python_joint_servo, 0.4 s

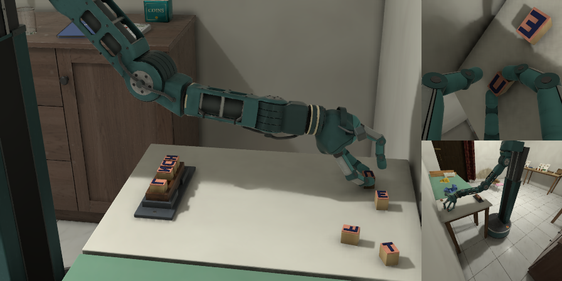R joints 4 35 50 76 -19 102, 762 25 36, 64 17 -75, -72 -20 -66, 32, tips 0 -23 152, 22 12 153, -22 13 153. Torso joints 622. Base. Camera 791 -1124 642, -28 86 -43, 95 30 -3
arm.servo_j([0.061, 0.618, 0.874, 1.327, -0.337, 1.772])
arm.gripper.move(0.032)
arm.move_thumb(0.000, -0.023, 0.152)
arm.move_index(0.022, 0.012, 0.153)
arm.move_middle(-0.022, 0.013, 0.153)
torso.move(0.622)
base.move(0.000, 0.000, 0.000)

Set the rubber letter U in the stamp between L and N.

arm.servo_j([0.061, 0.617, 0.876, 1.327, -0.337, 1.772])
arm.gripper.move(0.014)
arm.move_thumb(0.000, -0.020, 0.150)
arm.move_index(0.015, 0.009, 0.149)
arm.move_middle(-0.015, 0.009, 0.149)
